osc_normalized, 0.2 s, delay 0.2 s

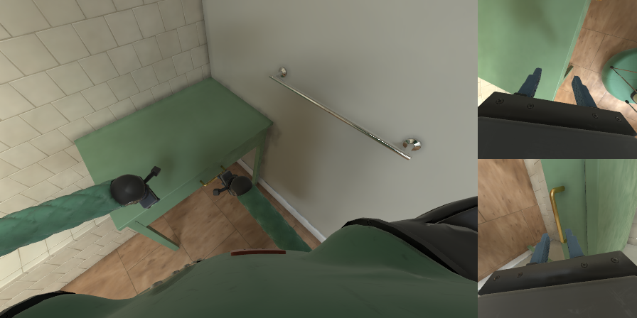R 562 -22 789, 60 34 -72, 63 36 69, 32. L 490 263 924, 37 5 -93, -79 -51 -34, 60. Base. Camera 127 -11 1607, 55 -12 -83, -21 -98 0

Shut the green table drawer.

[-0.098, -0.107, 0.106, 0.000, 0.000, 0.000, 0.42, 0.000, 0.000, 0.000, 0.000, 0.000, 0.000, -0.10, 0.000, 0.000, 0.000]
